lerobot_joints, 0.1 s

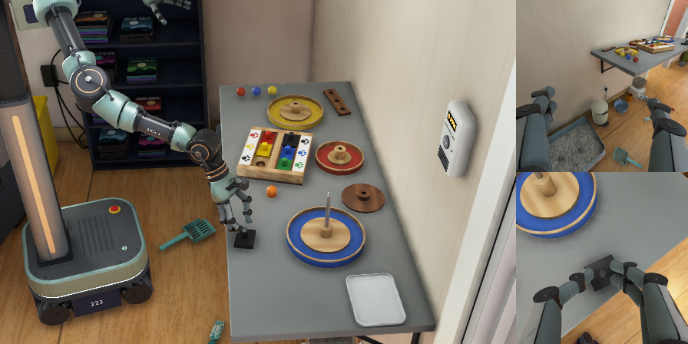R joints 5 58 50 52 -47 110, 421 -787 61, 31 -36 -88, -76 -65 0, 22, tips 0 -20 145, 12 19 147, -12 19 147. L joints -8 44 85 119 -52 -4, 515 334 138, 61 -72 -34, -78 -62 -8, 126, tips 0 75 145, 12 -74 147, -12 -74 147. Torso joints 824. Base. Camera 54 -1945 1213, 26 73 -63, 94 -33 0
{"right_j1.pos": 5.4, "right_j2.pos": 58.0, "right_j3.pos": 49.8, "right_j4.pos": 51.6, "right_j5.pos": -46.9, "right_j6.pos": 109.6, "right_grip.pos": 18, "right_thumb_x.pos": 0.0, "right_thumb_y.pos": -20.3, "right_thumb_z.pos": 145.2, "right_index_x.pos": 11.5, "right_index_y.pos": 19.1, "right_index_z.pos": 146.8, "right_middle_x.pos": -11.5, "right_middle_y.pos": 19.1, "right_middle_z.pos": 146.9, "left_j1.pos": -7.6, "left_j2.pos": 44.3, "left_j3.pos": 84.6, "left_j4.pos": 118.7, "left_j5.pos": -52.2, "left_j6.pos": -4.2, "left_grip.pos": 100, "left_thumb_x.pos": 0.0, "left_thumb_y.pos": 75.1, "left_thumb_z.pos": 145.4, "left_index_x.pos": 11.5, "left_index_y.pos": -74.1, "left_index_z.pos": 146.5, "left_middle_x.pos": -11.5, "left_middle_y.pos": -74.1, "left_middle_z.pos": 146.5, "t1.pos": 823.6, "forward.pos": 0.0, "left.pos": 0.0, "turn_left.pos": 0.0}

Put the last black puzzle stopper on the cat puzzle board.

{"right_j1.pos": 8.2, "right_j2.pos": 55.6, "right_j3.pos": 45.9, "right_j4.pos": 49.5, "right_j5.pos": -45.4, "right_j6.pos": 107.4, "right_grip.pos": 18, "right_thumb_x.pos": 0.0, "right_thumb_y.pos": -20.0, "right_thumb_z.pos": 145.1, "right_index_x.pos": 11.5, "right_index_y.pos": 18.8, "right_index_z.pos": 146.7, "right_middle_x.pos": -11.5, "right_middle_y.pos": 18.3, "right_middle_z.pos": 146.8, "left_j1.pos": -7.6, "left_j2.pos": 44.3, "left_j3.pos": 84.6, "left_j4.pos": 118.7, "left_j5.pos": -52.1, "left_j6.pos": -4.3, "left_grip.pos": 100, "left_thumb_x.pos": 0.0, "left_thumb_y.pos": 75.2, "left_thumb_z.pos": 145.4, "left_index_x.pos": 11.5, "left_index_y.pos": -74.1, "left_index_z.pos": 146.5, "left_middle_x.pos": -11.5, "left_middle_y.pos": -74.1, "left_middle_z.pos": 146.5, "t1.pos": 823.6, "forward.pos": 0.1, "left.pos": -0.1, "turn_left.pos": 0.0}
